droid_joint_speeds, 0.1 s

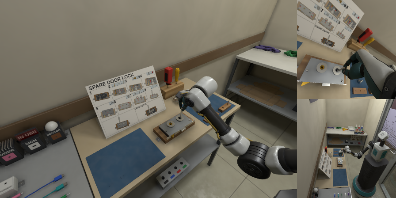R joints 32 7 97 -13 -93 26, 560 -326 944, 3 -2 -100, 85 -53 3, 0, tips 15 38 124, 17 56 126, 7 45 63, -10 43 56, -22 42 51. Torso joints 338. Base. Camera 320 224 1452, 52 -60 -61, -77 -64 -3

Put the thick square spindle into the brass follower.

[0.06, -0.31, -0.13, -0.01, 0.23, -0.53, 1.00, 0.000, 0.000, 0.000, 0.000, 0.000, 0.000, 0.000, 0.000, 0.000, 0.000, 0.000, 0.000, 0.000, 0.000, 0.000, 0.000, 0.000, 0.000, 0.00]
